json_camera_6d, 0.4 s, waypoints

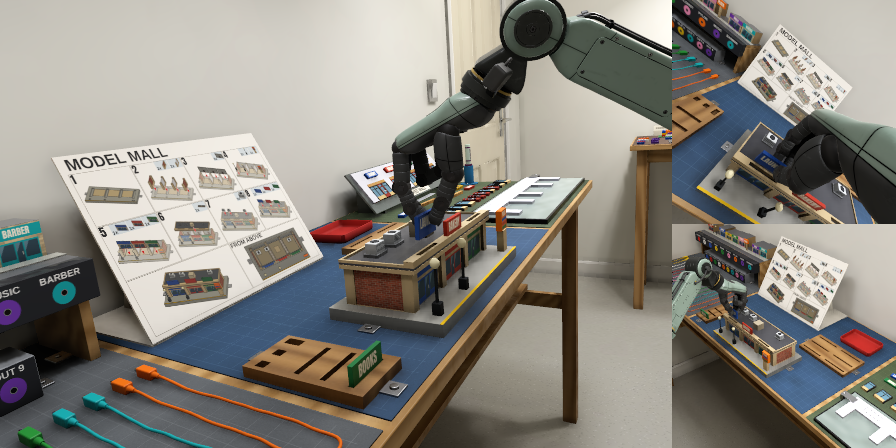R 127 -16 690, 5 97 25, -84 -9 53, 1, tips 20 46 148, 31 66 150, 8 66 150, -13 51 67. Base. Camera 281, -10 -97 -21
{"arm": {"position": [0.127, -0.016, 0.690], "rotation": [-0.539, 0.235, -0.809, -0.840, -0.089, 0.535], "gripper": 0.001, "thumb": [0.020, 0.046, 0.148], "index": [0.031, 0.066, 0.150], "middle": [0.008, 0.066, 0.150], "ring": [-0.013, 0.051, 0.067]}, "base": [0.000, 0.000, 0.000]}

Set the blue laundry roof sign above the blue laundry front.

{"arm": {"position": [0.129, -0.001, 0.692], "rotation": [-0.554, 0.234, -0.799, -0.831, -0.093, 0.549], "gripper": 0.000, "thumb": [0.021, 0.057, 0.144], "index": [0.029, 0.061, 0.148], "middle": [0.008, 0.062, 0.147], "ring": [-0.013, 0.050, 0.068]}, "base": [0.000, 0.000, 0.000]}
